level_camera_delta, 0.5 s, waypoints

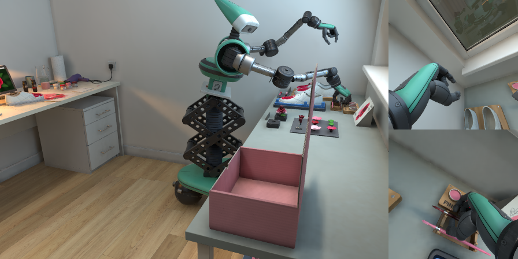R 871 507 1829, -3 98 22, 93 11 -36, 10, tips 17 28 105, 18 62 108, 6 44 74, -10 40 66, -21 39 59. L 859 154 2028, 35 94 -3, -93 35 11, 13, tips 15 -27 124, 15 -67 125, 6 -43 74, -10 -40 66, -21 -39 60. Base. Camera 519, -1 34 94, 100 2 0

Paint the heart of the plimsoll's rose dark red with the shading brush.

R498502499504500505494t500504501i500495500m500500501r500500499l501500500 L500500500500500500501t500500500i500500500m500500499r500500500l499500500 B500500500
